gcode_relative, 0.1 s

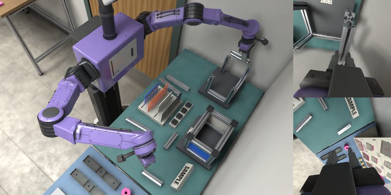R 531 -329 297, 1 0 -100, 95 -32 0, 38. L 593 534 229, 26 0 -96, 3 100 1, 24. Base. Camera 712 -550 1239, -33 42 -84, 78 63 1

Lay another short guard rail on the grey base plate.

T2 G91 G1 X0.5 Y-0.1 Z-4.5 A0.0 B0.0 C0.0 S0.0
